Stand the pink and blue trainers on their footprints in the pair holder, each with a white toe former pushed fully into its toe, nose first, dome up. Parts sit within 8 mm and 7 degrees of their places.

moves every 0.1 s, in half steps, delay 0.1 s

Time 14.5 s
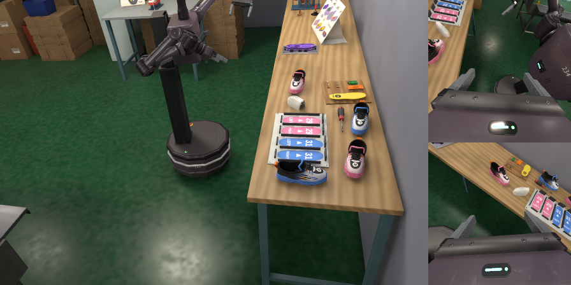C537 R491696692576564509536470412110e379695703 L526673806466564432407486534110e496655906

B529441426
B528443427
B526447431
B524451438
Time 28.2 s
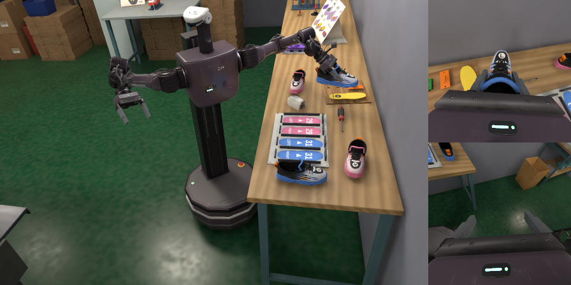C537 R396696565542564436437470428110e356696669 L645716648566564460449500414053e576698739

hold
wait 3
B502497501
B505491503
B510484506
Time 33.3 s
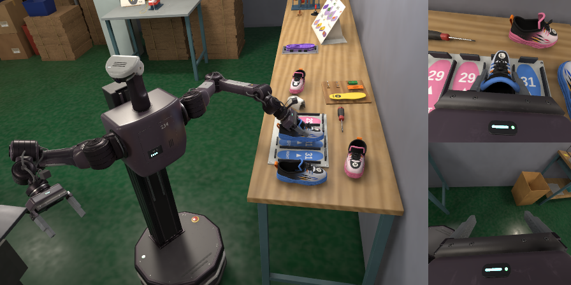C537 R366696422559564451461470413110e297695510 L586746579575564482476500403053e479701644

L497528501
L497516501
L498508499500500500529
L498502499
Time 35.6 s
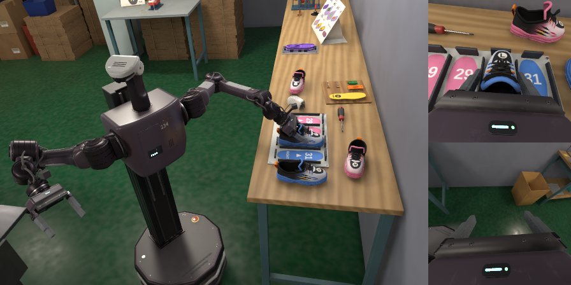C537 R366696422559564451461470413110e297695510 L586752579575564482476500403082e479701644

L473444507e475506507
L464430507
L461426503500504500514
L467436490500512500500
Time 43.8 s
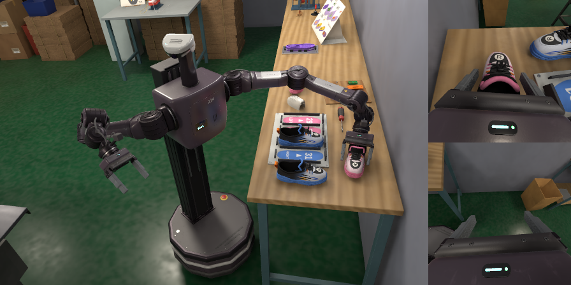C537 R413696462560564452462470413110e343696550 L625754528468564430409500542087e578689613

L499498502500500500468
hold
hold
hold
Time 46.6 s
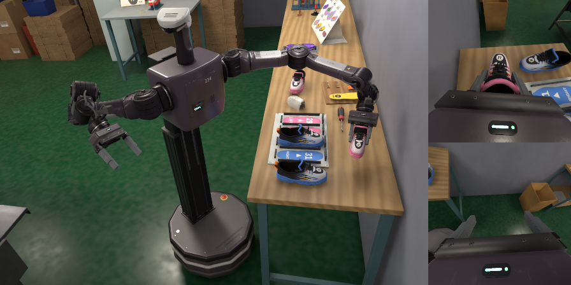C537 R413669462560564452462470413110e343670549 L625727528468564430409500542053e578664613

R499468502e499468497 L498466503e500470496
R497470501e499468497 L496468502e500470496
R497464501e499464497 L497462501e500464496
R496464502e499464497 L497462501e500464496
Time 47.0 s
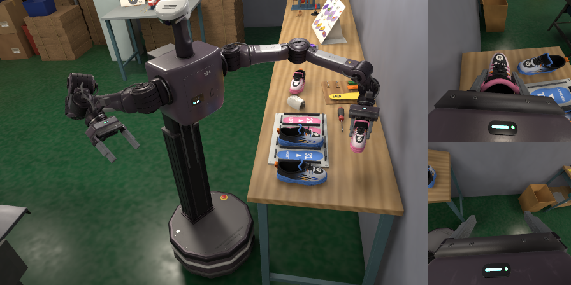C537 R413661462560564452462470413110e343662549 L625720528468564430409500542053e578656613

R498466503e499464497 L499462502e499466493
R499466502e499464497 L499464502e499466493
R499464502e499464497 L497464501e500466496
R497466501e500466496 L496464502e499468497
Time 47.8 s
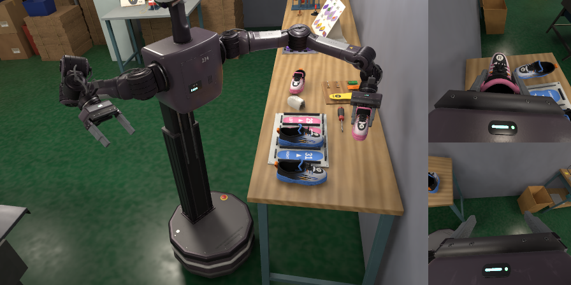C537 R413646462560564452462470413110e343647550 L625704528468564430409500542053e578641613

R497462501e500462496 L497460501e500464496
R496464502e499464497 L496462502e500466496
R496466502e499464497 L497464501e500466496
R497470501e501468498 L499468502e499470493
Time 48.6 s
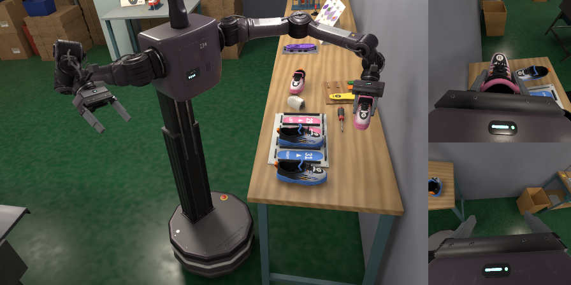C537 R413634462560564452462470413110e343634550 L625692528468564430409500542053e578628613

hold
hold
hold
B499502502
B495510508
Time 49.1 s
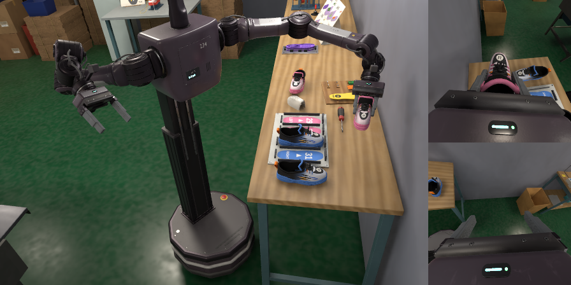C537 R413634462560564452462470413110e343634550 L625693528468564430409500542053e578628613

B488521516
B482532525
B477541532
B473548537
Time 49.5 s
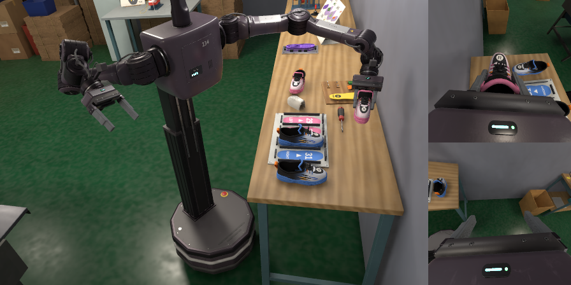C537 R421635467562564455466470411110e349634555 L630692543471565430407500538053e580627628

R501496507 B470552541
B469554543
B469554543
B470552541
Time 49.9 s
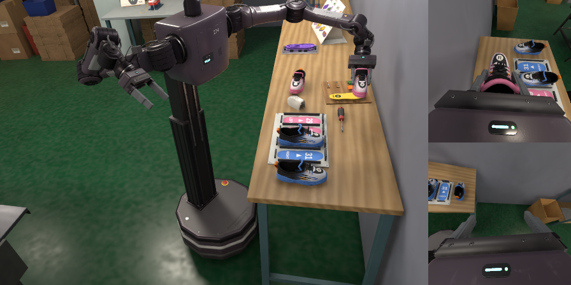C537 R446634492567564462477469408110e362634567 L644693593480564426403500526053e583628668

B472547538
L494496499501500498500 B476541533
B481533526
L495496493 B487524519
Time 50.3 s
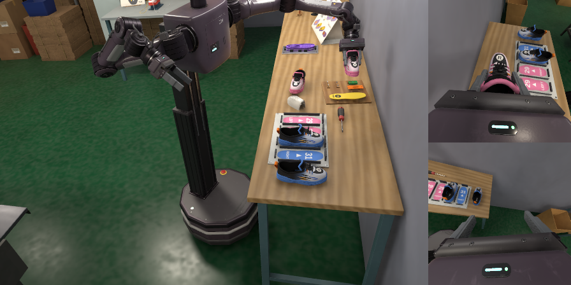C537 R465634516571564470488469406110e373634580 L650693639489564424401500515053e580628707

B493513510
hold
hold
hold
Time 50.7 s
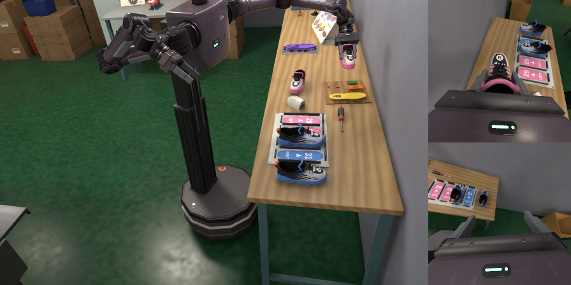C537 R470634524572564473491469405110e376633584 L650693653492564424401500511053e579628718

hold
hold
hold
hold
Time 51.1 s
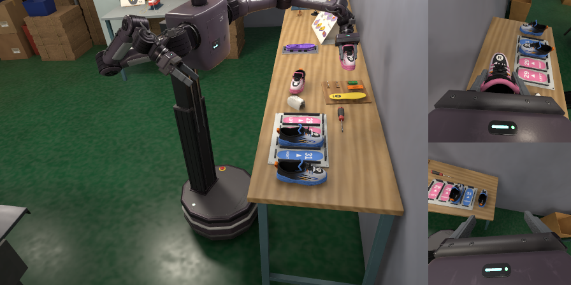C537 R470634522572564473491470405110e376634584 L650692652492565424401500511053e579627718

hold
hold
hold
L490500497500496500500
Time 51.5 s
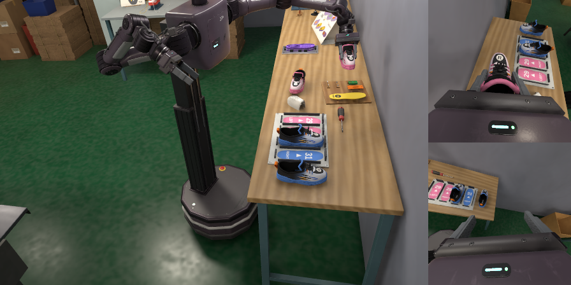C537 R470634523572564473491470405110e376634584 L650693652492564424401500511053e579628718

L483504493500492500500
L474512485500484500500
L465516473500476500500
L458518465500470500500
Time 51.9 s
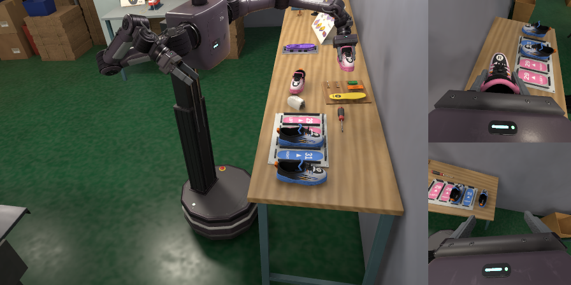C537 R470634523572564473491470405110e376634585 L647694650496565424400500505053e576630726

L452518459500468500500
L449520457498466499500
L446522458498466499500
L448524459500466500500
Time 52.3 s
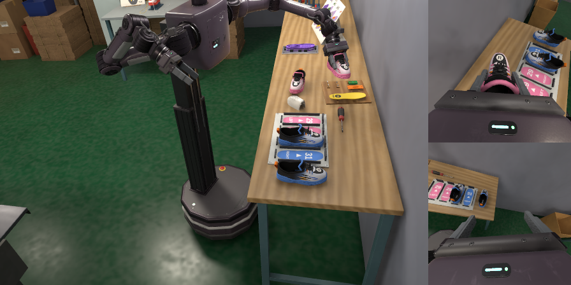C537 R470634523572564473491470405110e376634584 L638699641515565425402500480053e568635738

L449524460500466500500
L448524461500466500500
L448524461500466500500
L448524461500466500500
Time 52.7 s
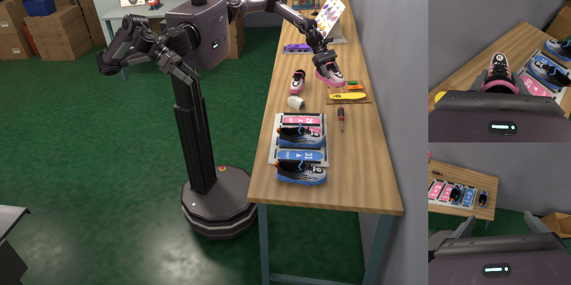C537 R470634523572564473491470405110e376634584 L627705632534564432411500455053e565638741

L448524461500468500500
L447524463501466498500
L447524463501466498500
L447524463500466500500
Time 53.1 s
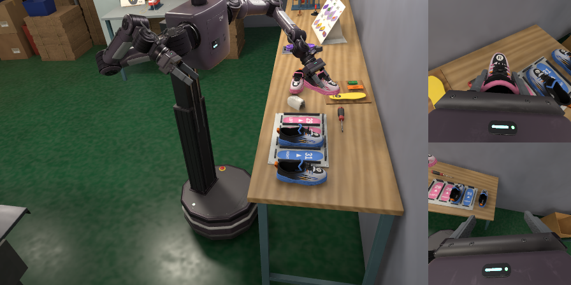C537 R470634523572564473491470405110e376634584 L616710623551564443425500434053e568644736

L449524464500466500500e519540435
L446524465500466500500
L447522463500466500500
L446524465500466500500
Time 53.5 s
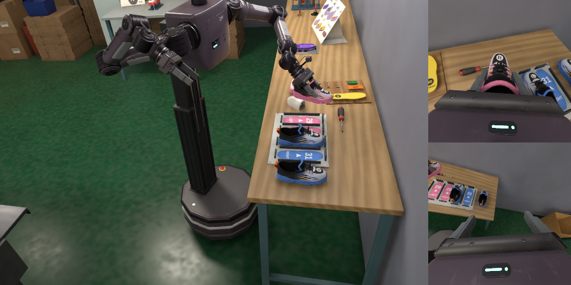C537 R470634523572564473491470405110e376634584 L605716614564564458445500417053e572653723

L448522466500466500500
L452520471500468500500
L458518476500474500500
L469512485500482500500
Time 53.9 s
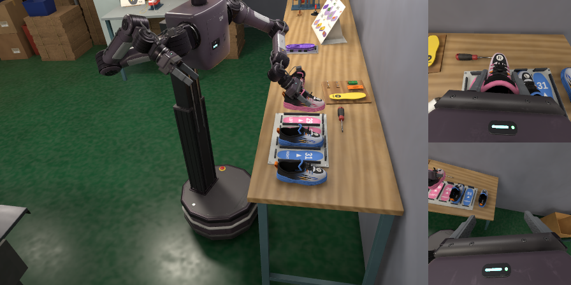C537 R470634522572564473491470405110e376634584 L594721605572565475468500405053e570666705

L481506494500490500500
L492502498500496500500
hold
hold
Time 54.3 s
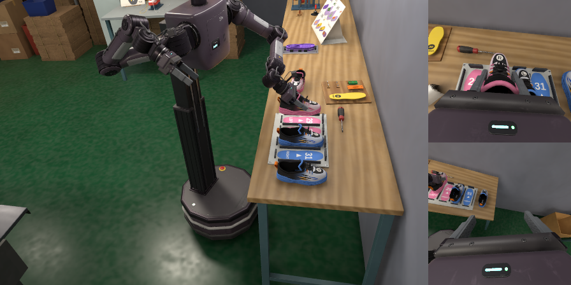C537 R470634523572564473491470405110e376634584 L589724603574565482477500403053e567671699

L498496503500500500500
hold
L499500502
L502510504
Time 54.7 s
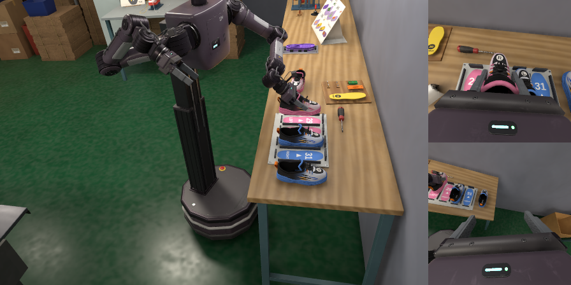C537 R470634523572564473491470405110e376634584 L589724603574565482477500403053e567671699

L505520503
L508542502
L511560501501500503500
L510572503
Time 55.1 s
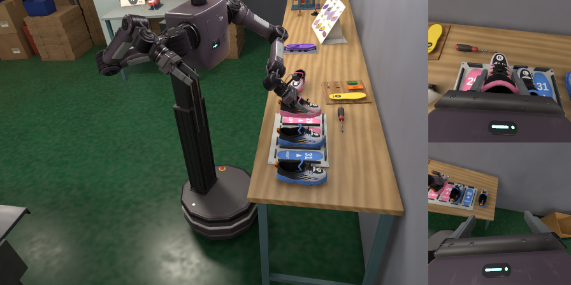C537 R470634523572564473491470405110e376634584 L590729602574565482477500403053e568670697

L508574502
L505564503
L501552503
L498538503
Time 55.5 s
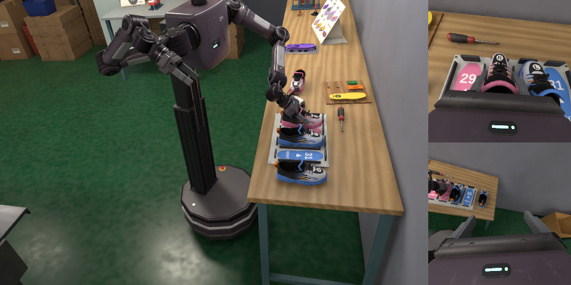C537 R470634523572564473491470405110e376634584 L592745602574565483477500403053e569669691

L498526503
L500516504
L498510503499500502529
L499504502
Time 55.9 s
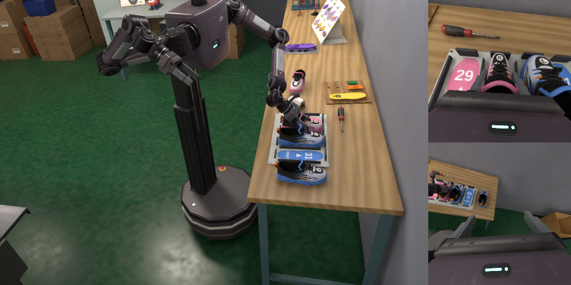C537 R470634523572564473491470405110e376634584 L592752603574565483477500403053e568670689

hold
hold
hold
hold
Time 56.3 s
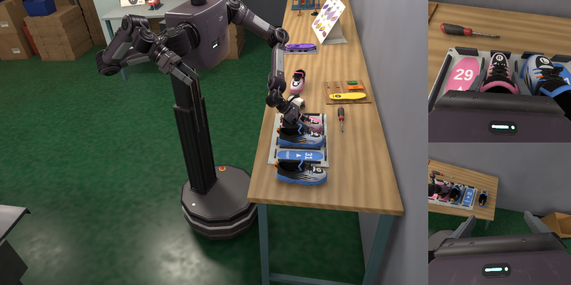C537 R469634523572564473491470405110e376634584 L592752603573566482477500403064e568670688

hold
hold
hold
hold
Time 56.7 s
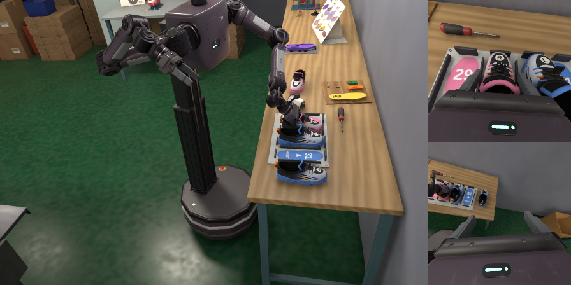C537 R470634523572564473491470405110e376634584 L592752603573566483477500403082e568670688

hold
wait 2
L498498503
hold
L500498504
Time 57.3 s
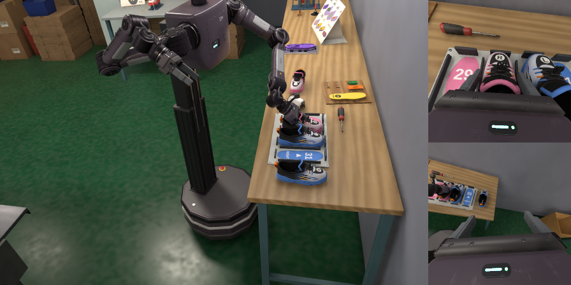C537 R470634523572564473491470405110e376634584 L592752603573566483477500403082e568670689

hold
hold
hold
R507506504500500500486 L496490502
R517516503 L491478504
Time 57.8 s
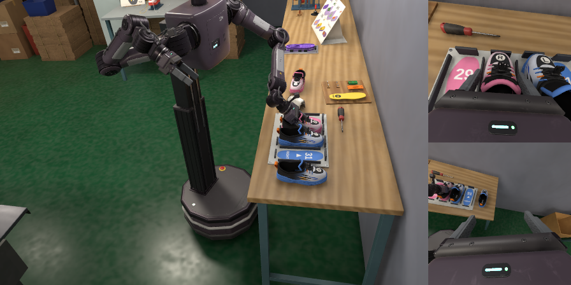C537 R470634523572564473491470405110e376634584 L592752603573566483477500403082e568670689

R533534503503502499500 L482462508
R549550503505504499500 L472446509501502498500
R561562502505504499500 L465432512
R566570501505504499500 L467422518500502500500
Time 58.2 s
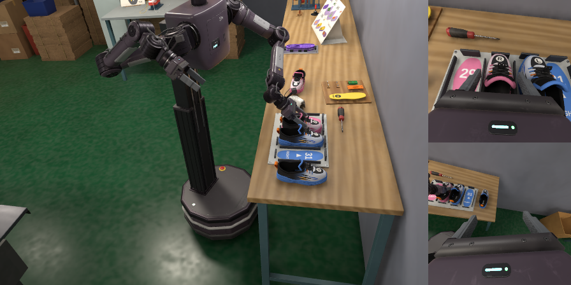C537 R477642522572564474490472404097e377635582 L588744604573566482476500403082e569669692

R571574501506504497500e511504460 L478422531500506500500
R572574502506504497500 L495426545499508497500
R572572502505504499500 L515432559499512497500
R572574502505504499500 L533436567499516497500
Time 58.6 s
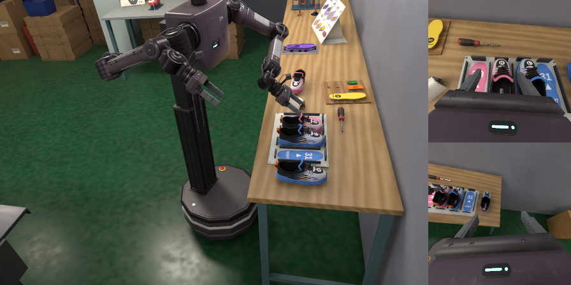C537 R492658522572565475487477403096e379635573 L583728610573565479472500404082e570667704

R571574501505504499500e530488432 L542440575498520496500
R569574500505506499500e536492429 L544442576498520496500
R569574500505506499500e548490424 L542440575499518497500e486410600
R570574498504504498500 L540440576499518497500e465420606
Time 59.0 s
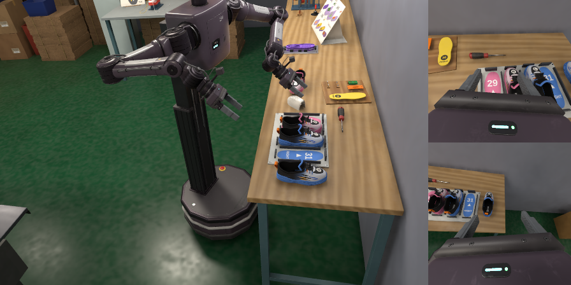C537 R509675522572565476484482403096e386632559 L592714625571563468459500409082e572650725

R570576498506504497500 L541442577498520496500
R570574498506504497500 L543440578498520496500
R572574499504504498500 L543440578498518496500
R572574499504504498500 L541440577498518496500
